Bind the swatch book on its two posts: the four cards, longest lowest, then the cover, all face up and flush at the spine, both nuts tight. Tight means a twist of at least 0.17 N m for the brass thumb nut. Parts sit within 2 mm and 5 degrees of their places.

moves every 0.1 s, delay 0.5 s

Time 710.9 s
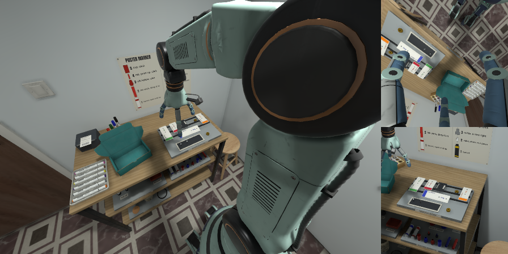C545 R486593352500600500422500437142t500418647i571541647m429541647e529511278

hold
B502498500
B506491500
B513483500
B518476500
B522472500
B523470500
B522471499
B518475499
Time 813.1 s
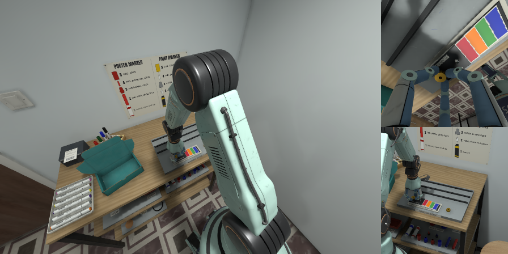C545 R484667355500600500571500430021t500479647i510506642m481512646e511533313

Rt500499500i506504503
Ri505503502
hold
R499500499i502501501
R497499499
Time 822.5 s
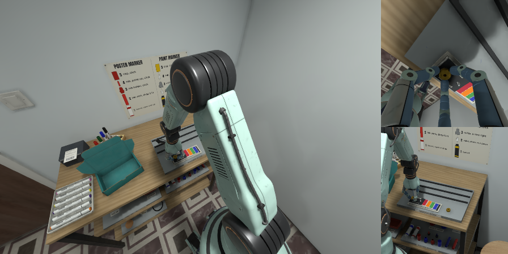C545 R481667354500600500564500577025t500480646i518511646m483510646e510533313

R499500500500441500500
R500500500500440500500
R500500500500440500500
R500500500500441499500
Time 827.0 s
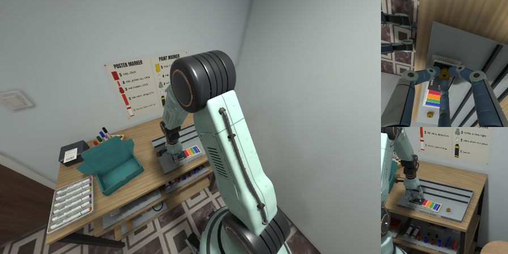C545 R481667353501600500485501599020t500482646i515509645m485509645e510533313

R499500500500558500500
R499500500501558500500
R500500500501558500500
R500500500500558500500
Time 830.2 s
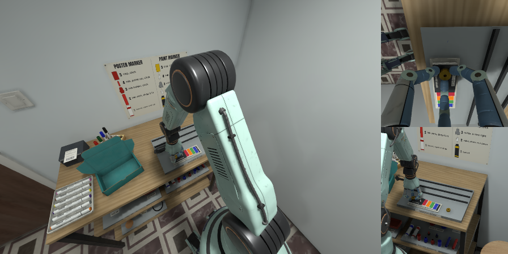C545 R481668353501600500491500600024t500480646i517510645m482510645e510533313

R500500499500440500500m503499499
R500500500500440500500
R500500500500440500500
R500500500500441499500m503499499
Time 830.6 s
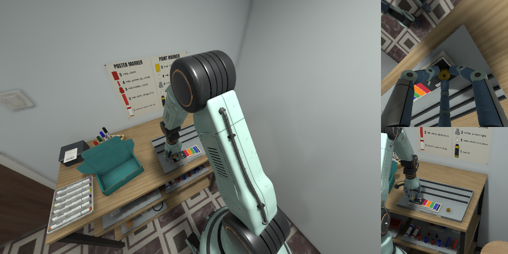C545 R481668353500600500417500556024t500480646i517509645m483511645e510533313

R500500500500441499500t500502499
R500500500500440500500
R500500500500440500500
R500500500500441500500
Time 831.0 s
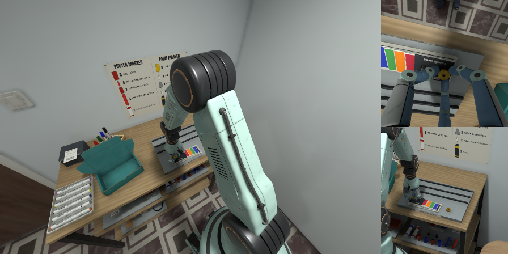C545 R481668353500600500405500470023t500480646i517509645m484510645e510533313

R500500500500444500500
R500500500500464500500m501500499
R500500500500486500500
R500500500500497500500i500498499
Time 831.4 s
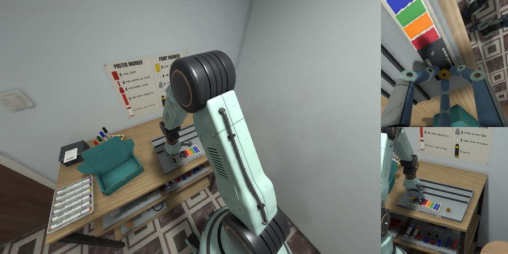C545 R481668353501600500463500407023t500480646i517510646m485510645e510533313

hold
hold
R500500500500501500500i498499499m499499501
R500500500500502500500t500503499i493497498m503497499
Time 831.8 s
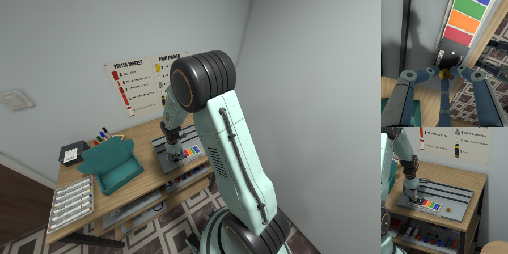C545 R481668353500600500536500407023t500480645i517511646m485510645e510533313

R500499500500502500500t500506498i490495496m507495497
R500499500500504500500
R500500500500511500500t500506498
R500500500500521500500
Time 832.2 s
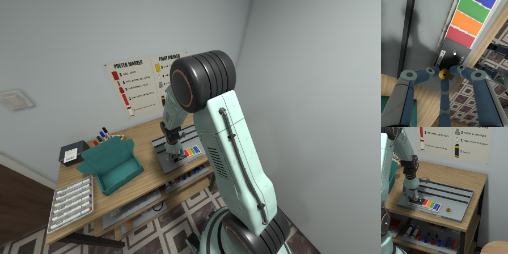C545 R481668353500600500538500408023t500480645i518510645m485510644e510533313

R500500500500537500500
R500500500500551500500i492496497
R500500500500557500500
R500500500500558500500
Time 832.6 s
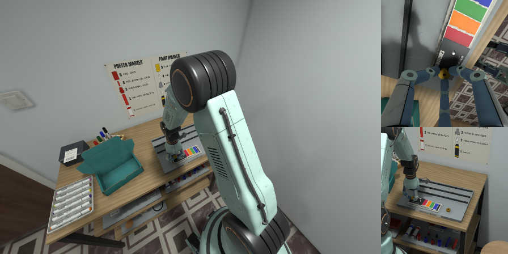C545 R481668353500600500533500406020t500481645i516509645m486509644e510533313

R500500499500558500500
R500500499500558500500
R500500500500559500500
R500500500500558501500
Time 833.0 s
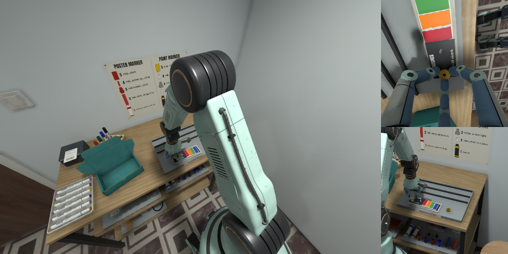C545 R481668353500600500473500404020t500481645i516509645m485509644e510533313

R500500500500558501500
R500500499500559500500
R500500499500559500500
R500500499500557500500
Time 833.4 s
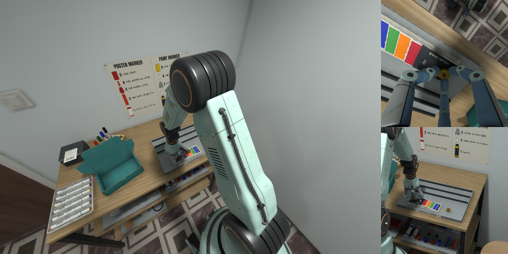C545 R481668353501600500409501459020t500481646i515509645m485508645e509533313

R500500499500558500500
R499500499500559500500
R499500499500558501500
R499500500501558501500
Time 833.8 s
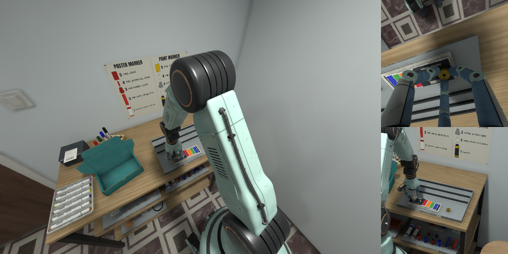C545 R481668353501600500410501543020t500481646i515509645m485509645e509533313

R499500500500558500500t500506497i494495497m509495496
R499500499500558500500
R499500500500557500500
R499500500501558501500
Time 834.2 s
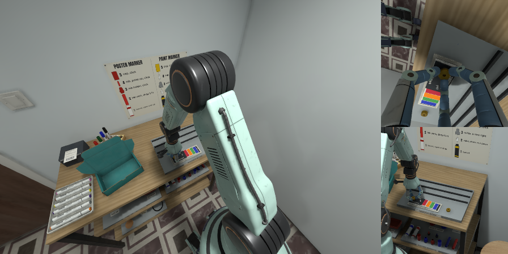C545 R481668353501600500475501597020t500482645i515510645m484509645e509533313

R499500500501558501500
R499500500500558500500
R499500500500558500500
R499500500500558500500
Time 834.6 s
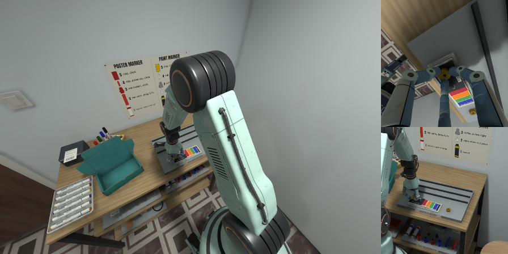C545 R481668353501600500558500582020t500482645i515510646m485509645e509533313

R499500500500558501500
R500500500501554500500t500505498i491496496m507494496
R500500500501534500500
R500500500500513500500
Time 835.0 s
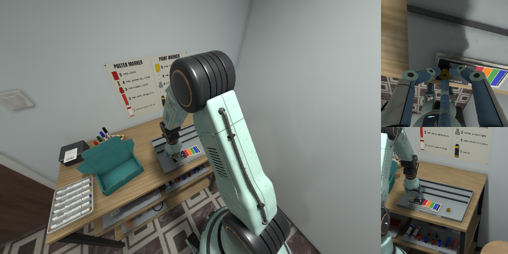C545 R481668353501600500600499508020t500482645i516510646m485510645e509533313

hold
Rt500504498i493497497m505496497
Rt500502499i496498498m503498498
R499500500500498500500t500501500i499499500m501499500
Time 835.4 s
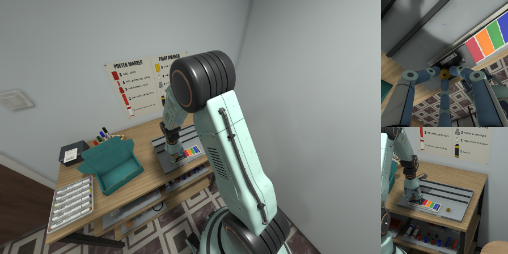C545 R481668353501600500575499434020t500482645i516510646m486509645e509533313

R499500500500497500500t500499500i501500500m499500500
R500500500500497500500i501500500m499500500
R500500500500493500500
R500500500500473500500
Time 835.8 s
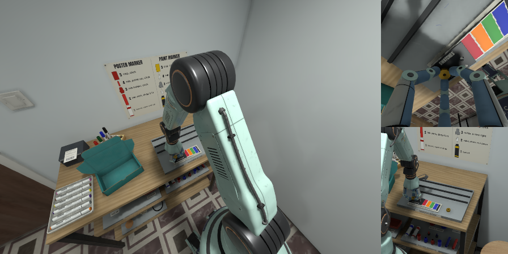C545 R481668353501600500572499431020t500481645i516510646m485509645e509533313

R500500500500452500500
R500500500500443500500
R500500500500441500500
R500500500500442500500i499500499m501500500
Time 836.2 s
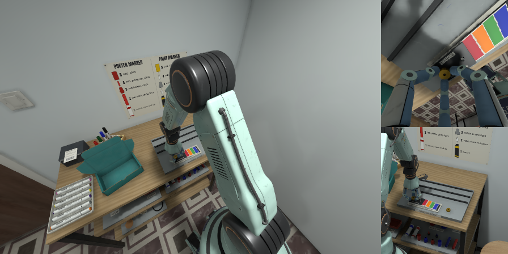C545 R481668353501600500575499434023t500480646i517511646m484509645e509533313

R500500500500442500500
R500500501500441499500i498499499
R500500501500440499500m502501499
R499500500499442500500i499499500
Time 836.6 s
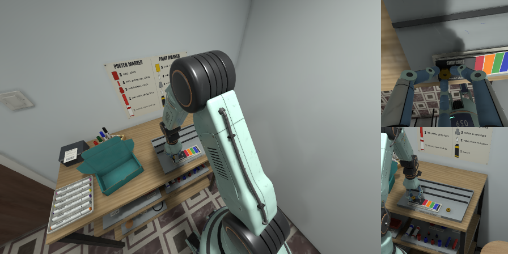C545 R481668353501600500600499498024t500480645i518511646m483509645e510533313

R500500500499441500500
R500500500500441500500i500499500m503500499
R500500500500441500500m503499499
R499500500500441500500
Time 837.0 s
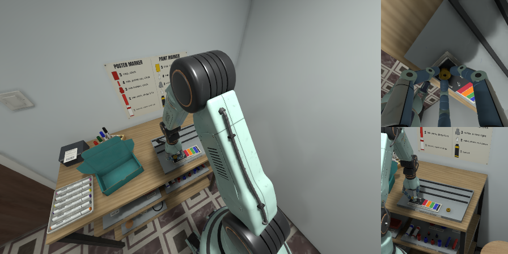C545 R481668353501600500566499576024t500480645i517511645m483509645e509533313

R499500500500442499500m503499499
R500500499500442499500
R500500499500441500500m504499499
R500500500500441500500
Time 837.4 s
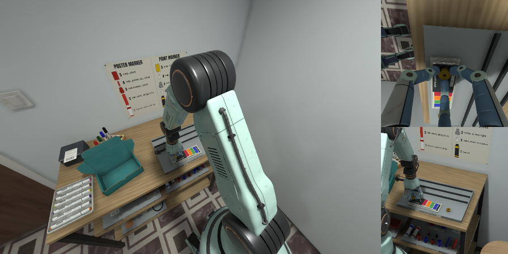C545 R481668353500600500483500599024t500480645i517511646m483510645e510533313

R500500500500441499500
R500500500500442499500t500501500
R500500499500442500500m503499499
R500500499499441500500
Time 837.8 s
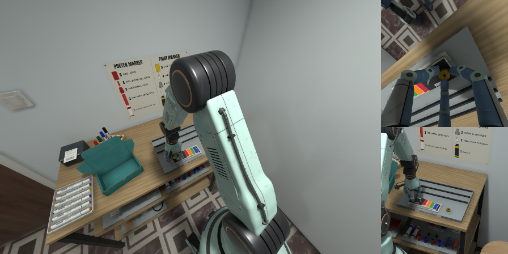C545 R481668353501600500414500550024t500480645i517510646m483510645e509533313

R500500500500444499500
R500500500500464500500
R500500499500486500500
Rt500502499
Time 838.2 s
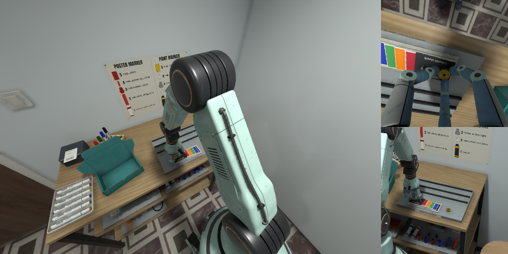C545 R481668353501600500406501465023t500480646i517510646m485510645e510533313

hold
hold
R500500500500501500500t500501500m500500501
R500500500500502500500t500503499i495497498m503498499
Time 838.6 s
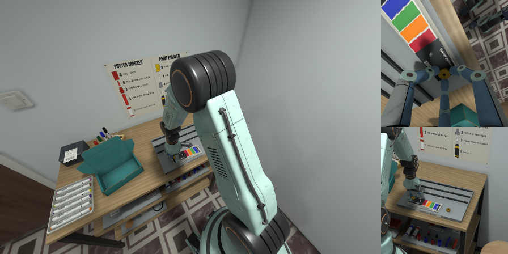C545 R481668353500600500446500416023t500480646i517511646m485509645e510533313

R500500500500502500500t500506498i491494496m507495497
R500500500500504500500i493495497
R500500500500511500500t500504499i496497498m504497498
R500500500500521500500
R500500500500537500500t500504498
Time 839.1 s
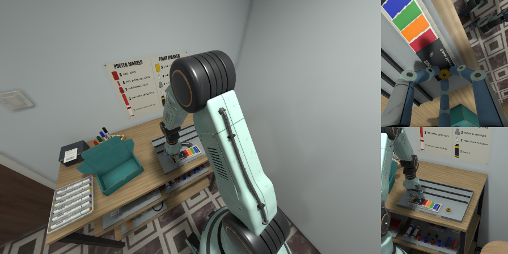C545 R481668353501600500446500416023t500480646i517510646m485510645e510533313

R500500500500550500500
R500501500500555500500
R500501500500557501500t500506498i494497498m506496497
R500500500500557501500i493496497m507495496
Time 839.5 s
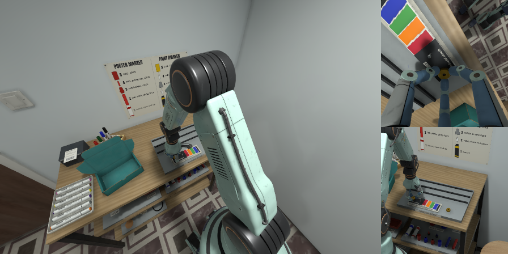C545 R481668353501600500436500423021t500480646i516509645m485509645e510533313

R500500499500557500500t500507497i492496497
R500500499500557500500
R500500499500557500500i493496497
R500500499500557500500i494496497m508494496
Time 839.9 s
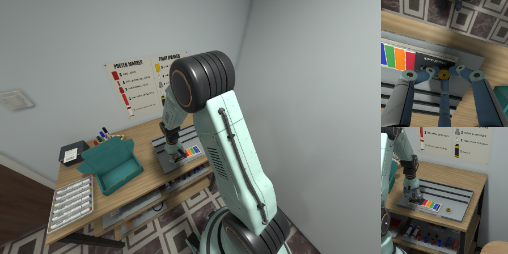C545 R481668353501600500401501486021t500480646i516509645m485509645e509533313

R500500499500557500500
R500500499500557501500
R499500499500557501500
R499500499500558500500
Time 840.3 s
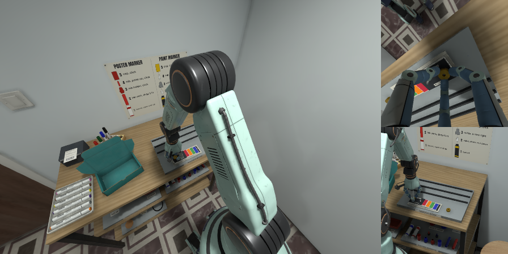C545 R481668353501600500425501566020t500481645i515510645m485509645e509533313

R499500499500554500500
R499500500500533500500
hold
hold
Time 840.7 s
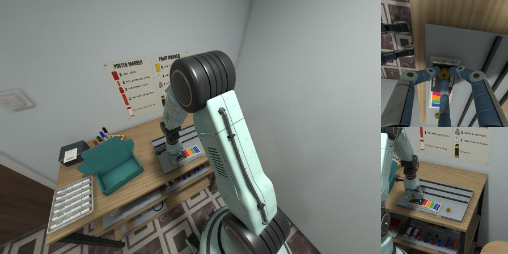C545 R481668353500600500500500600020t500482645i515510645m485509645e510533313

R499500499501500500500
hold
R499500500t500505498i492496496m508492495
Rt500508497i488493494m512489493
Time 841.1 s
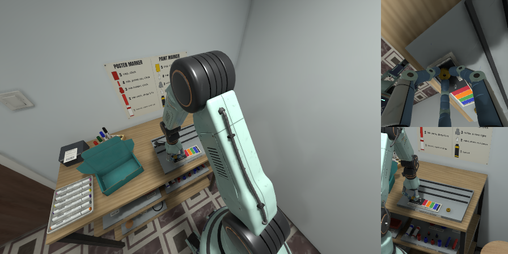C545 R481668353501600499558500581021t500482645i515510646m485510645e509533313

Rt500518491i476486485m523483483
Rt500528482i465480471m533477469
Ri466480472
Rt500526484i469480474m530479473
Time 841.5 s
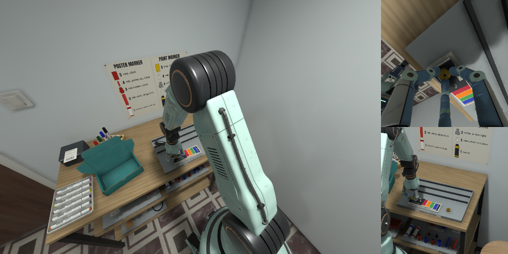C545 R481668353501600500558499581021t500482645i516510646m486510645e509533313

hold
hold
R498499500500508500500
R498499500500515500500
R499500500500511501500
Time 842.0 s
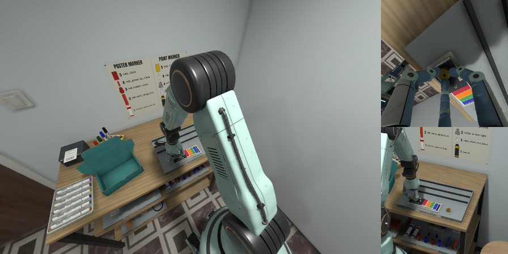C545 R481668353501600500558499581018t500483645i513511645m487509644e509533313

hold
hold
hold
Ri470478474m530478473
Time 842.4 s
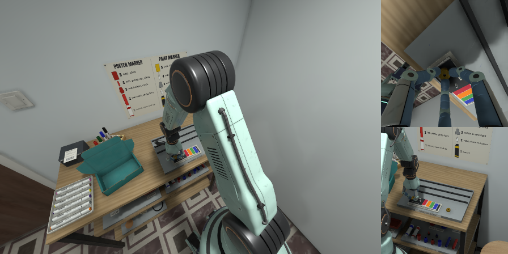C545 R481668353501600500565499576018t500483645i513511645m487509644e509533313

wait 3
Rt500514493i483488489m517488489
Rt500501500i499500500m501500500
Rt500498500i502501500m498501500
Rt500497500i502501500m498501500
R499500500
hold
hold
Rm500499499
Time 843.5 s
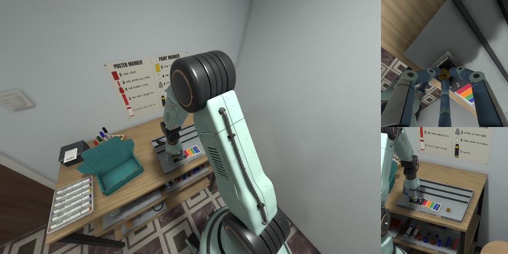C545 R482668353500600500570500571019t500482645i514511645m486510645e510533313

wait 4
R500499500500492499500t500495500i506502500m494502500
R500499500500486499500t500494501i507502501m492502501
R499499500500490500500t500494501i507502501m493503502
hold
R500500500500499500500
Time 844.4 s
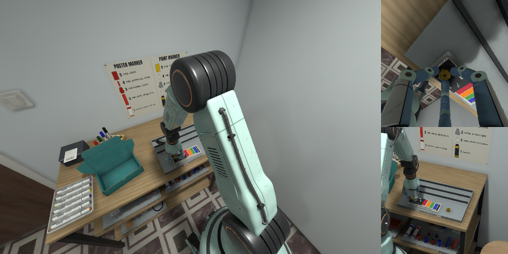C545 R481668353500600500570500572025t500479645i516512645m483511644e510533313

hold
hold
R500500500500499500500t500504500i496497500m503498500
R500500500500497500500
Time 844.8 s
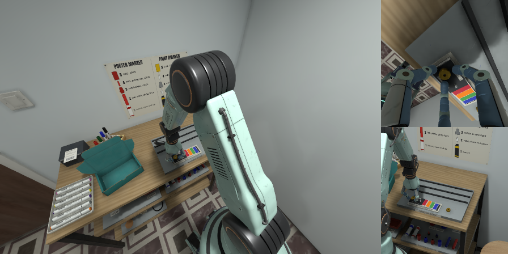C545 R481668353501600500560499580037t500474646i522514646m477513645e510533313

R500500500500497500500t500501500i499499500m501499500
R501500500500497500500t500507498i491494496m510494496
R501501500500497500500t500501500i499500500m502499500
R501501500500497500500t500508498i489494496m510494496
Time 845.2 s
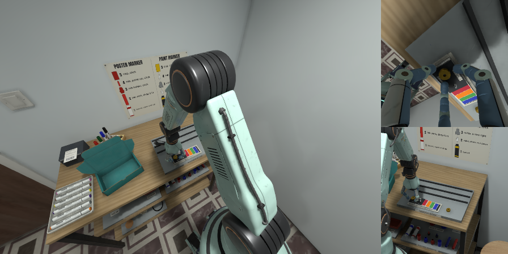C545 R481668353501600500559499581040t500472646i524514646m476514646e509533313

R501501500500498500500t500515493i481489489m518490490
R500500500500498500500t500497501i504502502m497502502
Rt500494502m494504503
Rt500493503i507504503m493504503
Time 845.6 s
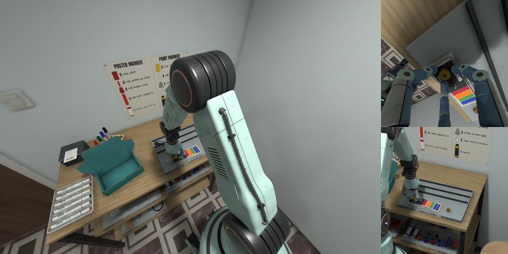C545 R481668353501600500555499583031t500476646i520511646m480512646e510533313

Rt500497501i504502501m496502501
Rt500500501i501501500m499500500
Rt500506500i495497500m505497500
Rm505498500
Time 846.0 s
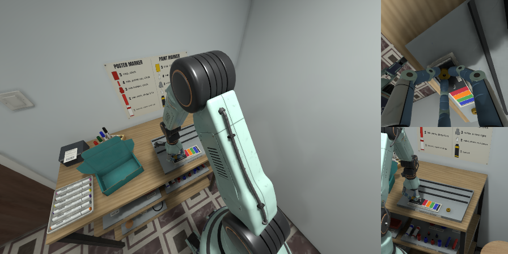C545 R482668353501600500552499585020t500481644i515509644m485509644e510533313

Rt500506500i495497500m505498500
Rt500506500i495497500m505497500
Rt500501500i497498500m505497500
Rt500505497i493496497m506497497
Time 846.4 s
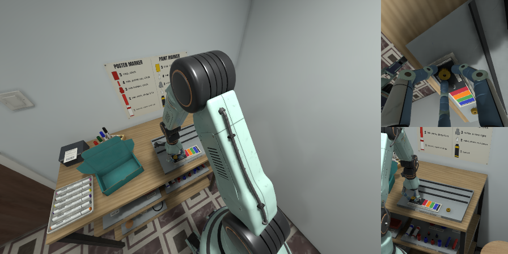C545 R481668353501600500552499586033t500476647i521512647m479512647e510533313

Rt500514493i483490490m516491490
Rt500522488i474485482m525486482
Rt500523487i472484480m526485481
hold
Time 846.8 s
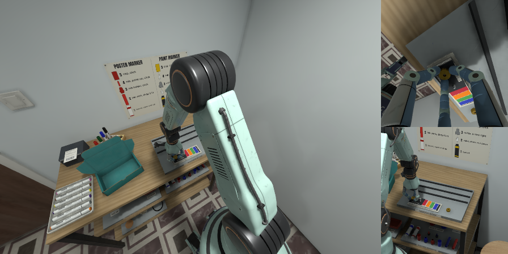C545 R481668353501600500552499586022t500482648i516509648m484510647e510533313

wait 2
R500500500500508500500
R500500500500515500500
R500499500500511500500
hold
R500500500500501500500m524483482
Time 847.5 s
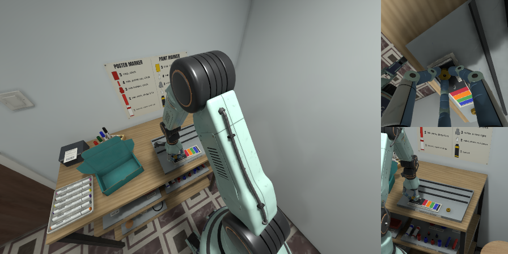C545 R481668353501600500552499586018t500484646i515509647m485509646e509533313

hold
hold
R500499499500508500500i471487480m523482482
R500499499500515500500
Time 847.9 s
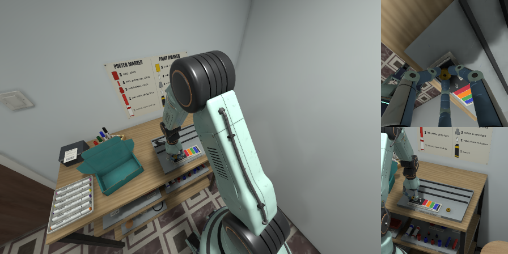C545 R481668353501600500563499577018t500484646i516507647m487510646e509533313

R500500500500511500500
hold
R500499500500501500500
hold
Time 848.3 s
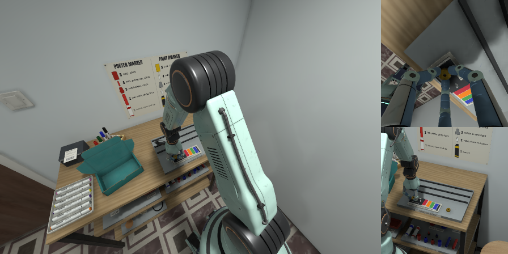C545 R481668353501600500565499576018t500484646i516507647m487510646e509533313

R500500500500502500500
R500500500500509500500
R500499500500514500500i471487480m523481482
R500499500500511500500
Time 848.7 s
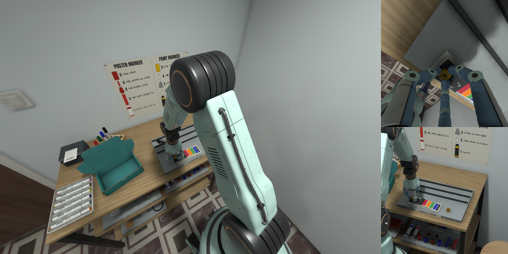C545 R481668353501600500574499567018t500484646i516508647m486510646e509533313

hold
hold
R500500499500508500500
R500500499500515500500
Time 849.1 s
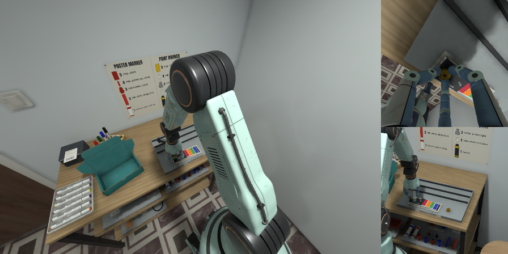C545 R481668353501600500580499560018t500484646i516508647m486510646e509533313

R500499500500512500500
R500499500
hold
Rt501521488i470488480
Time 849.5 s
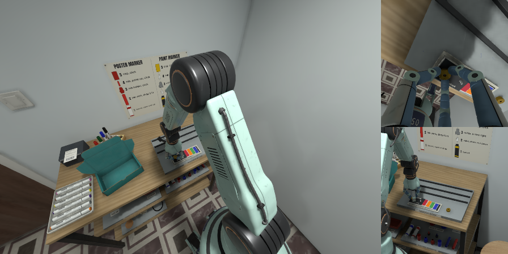C545 R481668353501600500584499554018t500484646i516508647m486509646e510533313

hold
hold
hold
R500499499t501521488m522480482
